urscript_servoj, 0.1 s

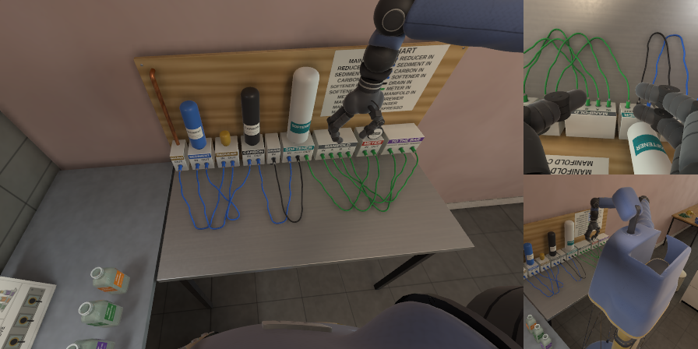R joints 105 60 -106 115 -84 5 57, 670 -400 354, 0 -1 -100, 5 100 -1, 60, tips 0 -42 167, 15 40 169, -15 41 169. Torso joints 930. Base. Head -9 51. Camera 132 -21 890, 62 -9 -78, -16 -99 0
servoj([1.8335, 1.0475, -1.8536, 2.0015, -1.4723, 0.0844, 0.9919])
rq_move(155)
set_thumb([0.000, -0.042, 0.167])
set_index([0.015, 0.040, 0.169])
set_middle([-0.015, 0.041, 0.169])
set_torso([0.930])
set_base([0.000, 0.000, 0.0000])
set_head([-0.1567, 0.8909])

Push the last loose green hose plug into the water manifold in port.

servoj([1.8347, 1.0474, -1.8521, 2.0047, -1.4742, 0.0861, 0.9955])
rq_move(154)
set_thumb([0.000, -0.042, 0.168])
set_base([0.000, 0.000, 0.0002])
set_head([-0.1556, 0.8913])
